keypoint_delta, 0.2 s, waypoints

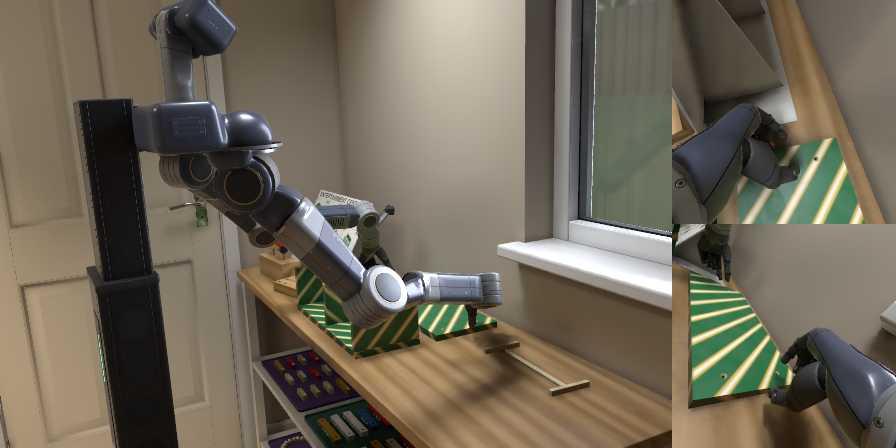R 302 521 1380, 2 88 48, 22 -48 85, 24, tips 15 19 124, 15 74 125, 6 44 74, -10 40 66, -21 39 60. L 126 526 1767, 51 86 -5, 50 -34 -80, 25, tips 15 -19 124, 16 -74 126, 6 -44 74, -10 -40 66, -21 -39 60. Base. Camera 1330, -1 20 98, 100 6 0

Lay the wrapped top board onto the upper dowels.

R500500500499502496501497503t500500500i500500500m500500500r500500501l500500499 L500500499502498497497501505t500500500i500500500m500500500r500500500l499500499 B500500500
